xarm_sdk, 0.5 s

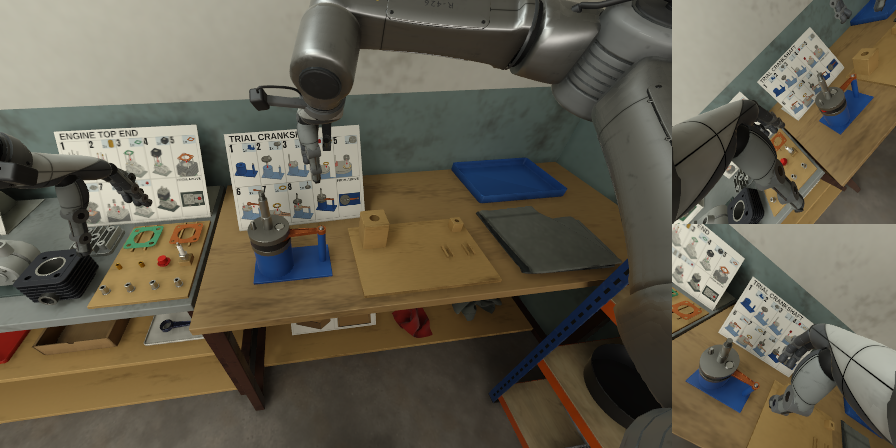R 622 -64 350, 0 0 -100, 100 -3 0, 53, tips 13 16 134, 26 86 136, 7 86 135, -11 44 72. L 549 271 324, 0 0 -100, -94 34 0, 104, tips 9 10 133, 25 -112 135, 6 -113 135, -11 -113 131. Base. Camera 138 -15 630, 73 -14 -66, -19 -98 0
right.set_servo_cartesian([621.8, -63.6, 350.4, 179.9, 0.1, 88.0])
right.set_gripper_position(438)
right.move_thumb(12.9, 16.0, 134.1)
right.move_index(25.7, 85.7, 135.6)
right.move_middle(6.8, 85.6, 135.2)
right.move_ring(-11.0, 43.6, 71.8)
left.set_servo_cartesian([548.9, 271.4, 324.2, -179.8, 0.0, -109.8])
left.set_gripper_position(850)
left.move_thumb(8.8, 9.9, 133.1)
left.move_index(24.9, -112.4, 134.9)
left.move_middle(6.5, -112.6, 135.3)
left.move_ring(-11.3, -113.2, 131.3)
base.move(0.0, 0.0, 0.0)

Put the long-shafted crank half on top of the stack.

finish()
